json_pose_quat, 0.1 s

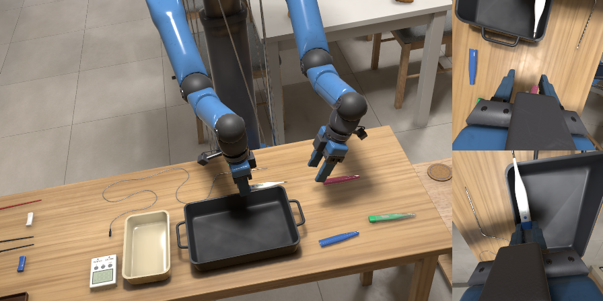R 660 -111 111, 0 5 -100, 100 2 0, 20. L 658 103 108, 1 -42 -91, -100 0 0, 52. Base. Camera 1656 -220 1190, -73 6 -68, 20 97 -13
{"right": {"position": [0.660, -0.111, 0.111], "rotation": [0.016, -0.698, -0.715, -0.016], "gripper": 0.020}, "left": {"position": [0.658, 0.103, 0.108], "rotation": [0.150, 0.692, -0.690, 0.154], "gripper": 0.052}, "base": [0.000, 0.000, 0.000]}

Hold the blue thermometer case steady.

{"right": {"position": [0.662, -0.112, 0.110], "rotation": [0.017, -0.698, -0.715, -0.015], "gripper": 0.000}, "left": {"position": [0.659, 0.103, 0.107], "rotation": [0.150, 0.692, -0.689, 0.153]}, "base": [0.017, 0.000, 0.006]}
